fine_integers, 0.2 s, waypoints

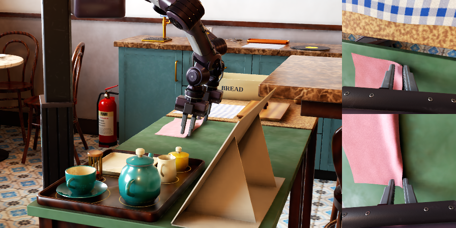R 336 -190 21, -15 9 -98, 84 -52 -18, 17. L 461 12 20, -16 10 -98, 84 -51 -18, 17. Base. Camera -216 -2091 557, 24 94 -23, 97 -25 1
33629,-19004,2135,-26050,-14560,1325,1702,46085,1216,2030,-25973,-14556,1374,1701,0,0,0

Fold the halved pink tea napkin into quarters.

33727,-19065,2593,-26050,-14559,1324,1702,46136,1168,2519,-25971,-14556,1370,1701,-12,11,-1
